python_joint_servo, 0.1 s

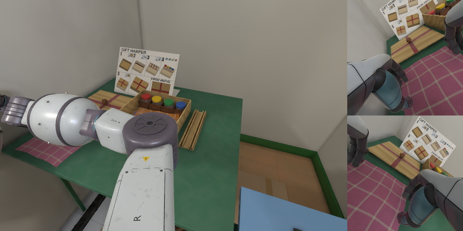R joints 118 -12 -94 78 -133 91 -83, 704 373 851, 4 -1 -100, 99 -10 4, 44, tips 21 26 153, 30 90 154, 6 90 155. L joints 57 30 24 101 36 -97 -16, 721 566 853, 3 -1 -100, -100 5 -4, 44, tips 21 -26 153, 30 -90 155, 6 -91 155. Torso joints 340. Base. Camera 312 -190 1376, 77 22 -60, 29 -96 1
right.servo_j([2.066, -0.215, -1.642, 1.359, -2.325, 1.594, -1.450])
right.gripper.move(0.044)
right.move_thumb(0.021, 0.026, 0.153)
right.move_index(0.030, 0.090, 0.154)
right.move_middle(0.006, 0.090, 0.155)
left.servo_j([1.001, 0.532, 0.412, 1.761, 0.623, -1.698, -0.275])
left.gripper.move(0.044)
left.move_thumb(0.021, -0.026, 0.153)
left.move_index(0.030, -0.090, 0.155)
left.move_middle(0.006, -0.091, 0.155)
torso.move(0.340)
base.move(0.000, 0.000, 0.000)

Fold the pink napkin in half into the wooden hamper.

right.servo_j([2.063, -0.222, -1.646, 1.352, -2.329, 1.590, -1.445])
right.move_thumb(0.022, 0.026, 0.153)
left.servo_j([0.996, 0.533, 0.416, 1.756, 0.625, -1.690, -0.282])
left.move_thumb(0.022, -0.026, 0.153)
left.move_index(0.030, -0.090, 0.154)
